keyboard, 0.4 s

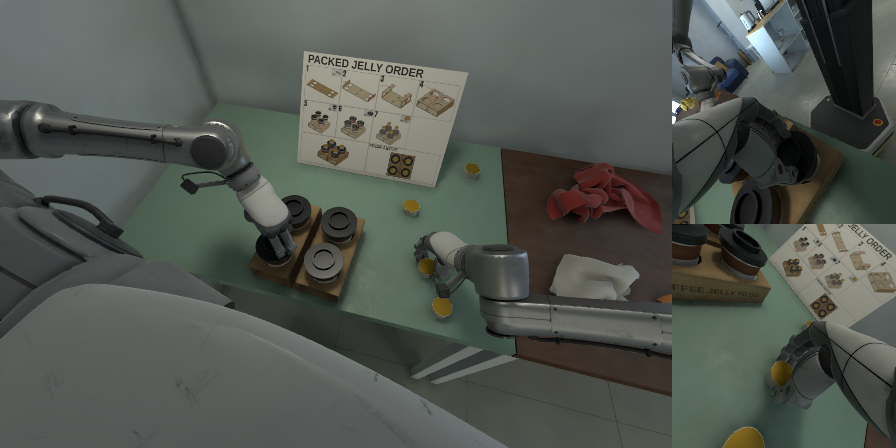R 217 644 296, 0 100 0, -28 0 96, 36, tips 14 25 134, 25 77 135, 7 78 135, -11 44 69. L -136 560 318, 0 100 1, -73 0 69, 44, tips 13 -19 134, 26 -79 135, 7 -79 135, -11 -46 60. Base. Head 28 57. Camera 669, 0 84 54, 100 0 0

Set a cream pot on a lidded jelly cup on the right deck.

R> r4 w1 x15 thumb 0 1 0 index 0 -2 -1 middle 0 -3 0 ring 0 1 -4 L> r13 x15
